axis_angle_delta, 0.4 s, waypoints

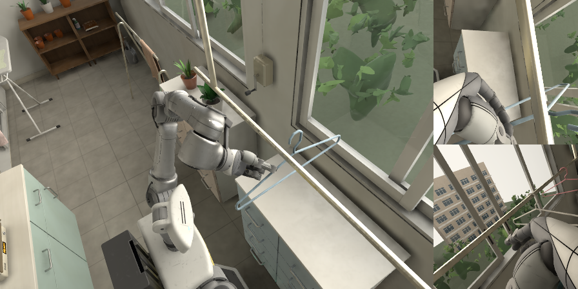R 227 -501 1498, 81 36 -47, 43 -90 6, 104, tips 9 -10 133, 25 112 135, 7 113 135, -11 113 131. L 373 -110 1447, 67 -69 -29, -23 -56 80, 0, tips 18 -43 122, 19 -58 122, 7 -48 67, -11 -46 60. Camera 83 -463 2082, 25 62 -74, 85 -50 -14

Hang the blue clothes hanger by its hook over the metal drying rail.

right position: 0.0 0.0 0.0; rotation: -0.70 -0.72 -0.02 0.1
left position: -1.8 0.1 0.2; rotation: 0.59 -0.66 -0.47 3.1; thumb: 0.0 -1.1 -0.5; index: 0.2 1.1 -0.7; middle: 0.0 0.0 0.0; ring: 0.0 0.0 -0.1
